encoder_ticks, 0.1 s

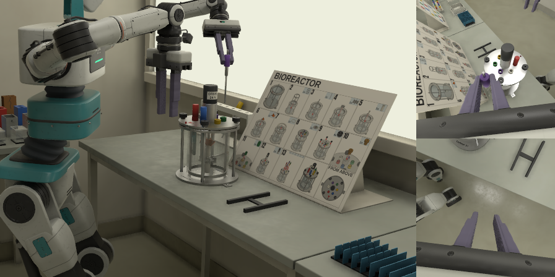R joints 119 58 -98 111 -70 100 2, 400 -270 280, 0 -1 -100, 78 -62 0, 36. L joints 118 55 -102 79 137 -75 -50, 546 210 372, 19 -68 -71, -96 -28 0, 20. Torso joints 349. Base. Camera 585 -1874 607, -4 97 -24, 100 5 4
3406,2708,930,3307,1254,3190,2067,36,3388,2673,891,2945,3611,1199,1475,20,349,0,0,2048

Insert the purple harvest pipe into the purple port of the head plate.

3406,2709,930,3308,1254,3189,2066,36,3348,2567,926,2866,3661,1140,1383,0,349,0,0,2048
